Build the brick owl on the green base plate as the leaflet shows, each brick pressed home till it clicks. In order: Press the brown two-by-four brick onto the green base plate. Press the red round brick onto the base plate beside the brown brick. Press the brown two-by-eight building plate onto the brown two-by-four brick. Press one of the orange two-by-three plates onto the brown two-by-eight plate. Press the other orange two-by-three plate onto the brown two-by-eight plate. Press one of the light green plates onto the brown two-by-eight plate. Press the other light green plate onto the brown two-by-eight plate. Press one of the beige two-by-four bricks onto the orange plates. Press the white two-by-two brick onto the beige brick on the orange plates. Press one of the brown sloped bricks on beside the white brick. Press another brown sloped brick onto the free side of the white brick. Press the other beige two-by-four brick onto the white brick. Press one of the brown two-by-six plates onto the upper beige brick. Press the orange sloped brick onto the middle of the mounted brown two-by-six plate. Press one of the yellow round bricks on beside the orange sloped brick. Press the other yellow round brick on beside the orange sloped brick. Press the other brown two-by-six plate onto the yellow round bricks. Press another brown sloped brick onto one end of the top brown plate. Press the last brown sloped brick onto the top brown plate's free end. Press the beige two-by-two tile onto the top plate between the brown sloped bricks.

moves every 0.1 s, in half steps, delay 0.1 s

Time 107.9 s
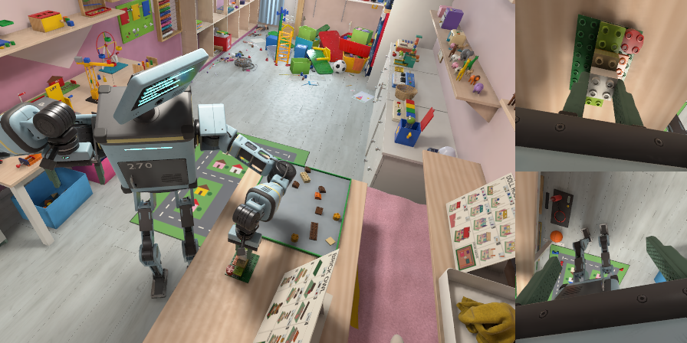C540 R382665419500600500402500480110e316646433 L507751423501600500406501533030e540709491

L500514500
L498520501
L498522501
L498520501
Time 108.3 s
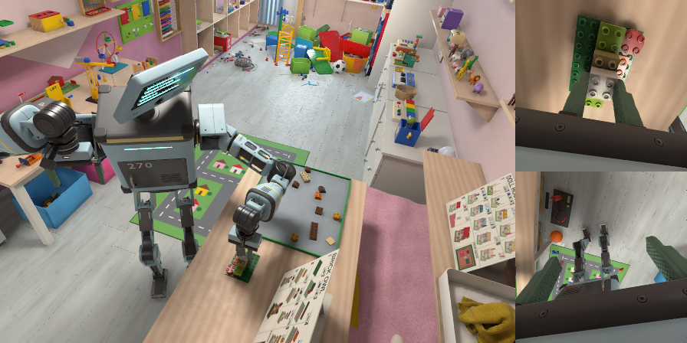C540 R382665419500600500402500480110e316646433 L507752423501600500406501533030e540709491

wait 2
L498510501
L498502501500500500513
L498500501
hold
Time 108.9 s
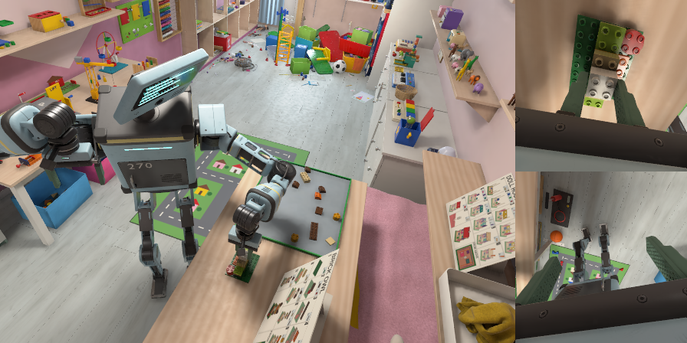C540 R382666419500600500402500480110e316646433 L507752423501600500406501533041e540709491

L500498500
L500494500
L502476499e502484496
L501454502
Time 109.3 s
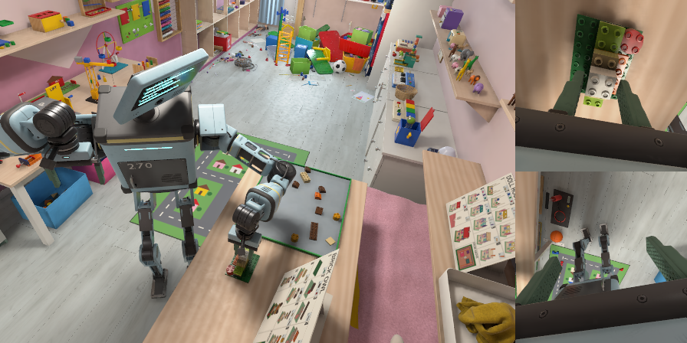C540 R382665419500600500402500480110e316646433 L507751423501600500406501533043e540709491

L507444512500508500500
L514450529501516502500
L531466556501522502500
L544484583500528500500
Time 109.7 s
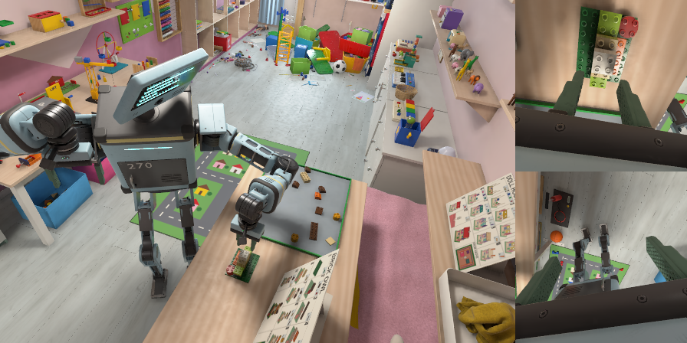C540 R382665419500600500402500480110e316646433 L509741427500600500409500540043e543704493

L550500598500534500500
L551506600501536502500
L550508598501538502500
L551508595501538502500
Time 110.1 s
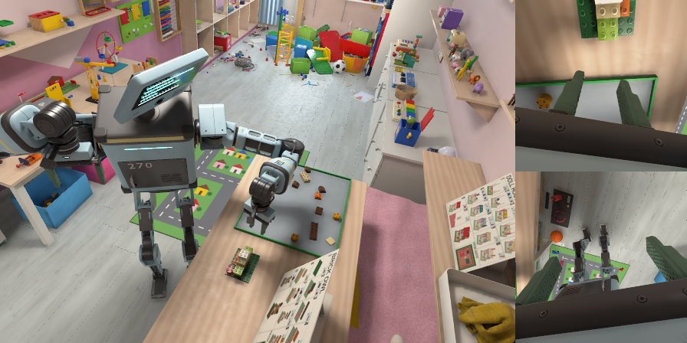C540 R382665419500600500402500480110e316646433 L520740448500600499422501562043e550697515

L548508595501538502500
L547508593501540502500
L547508593500540500500e476424597
L548508590500538500500
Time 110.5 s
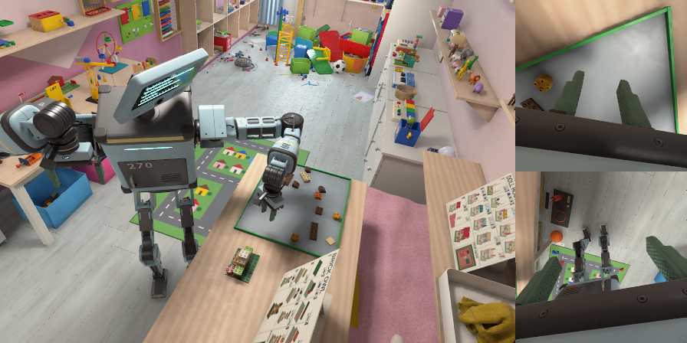C540 R382665419500600500402500480110e316646433 L531742468500600500443500582043e550681539

L548508590500538500500
L545508589500538500500
L547508588500540500500
L547508588500540500500e454460564
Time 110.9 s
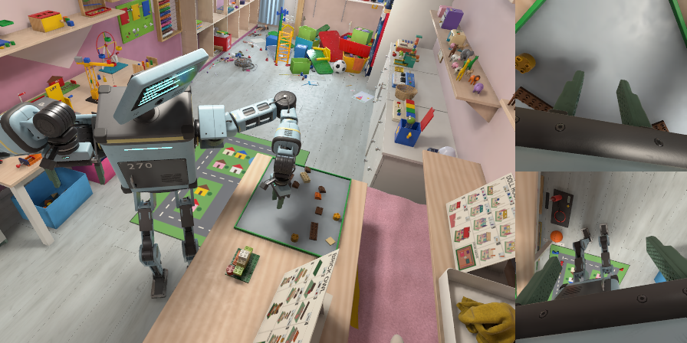C540 R382665419500600500402500480110e316646433 L541744487500600499468501595043e543666558

L549508592500538500500e454470560
L549508592500538500500e453474555
L548508595500540500500e454480548
L551508595502540499500e455486545
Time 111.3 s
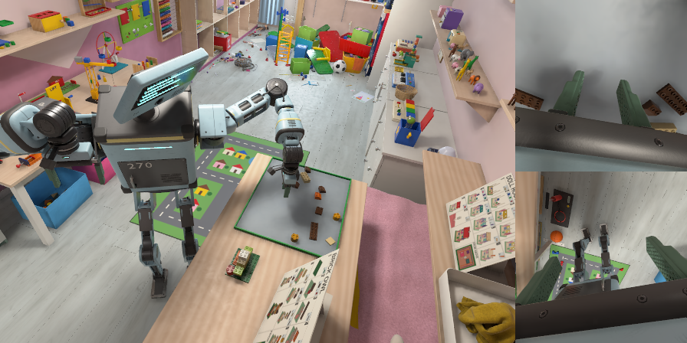C540 R382665419500600500402500480110e316646433 L552746507500600499497501600043e533658572

L552508597500538500500e460494542
L552510597500538500500e462500538
L549514596500534500500e471506533
L544520588502532499500e478514527
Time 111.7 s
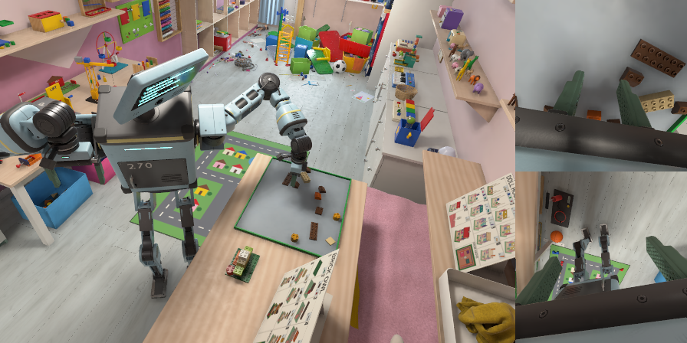C540 R382665419500600500402500480110e316646433 L563748528500600500524500597043e524656581

L534526561502524499500
L517530534500514500500
L507518512500506500500
L502506503
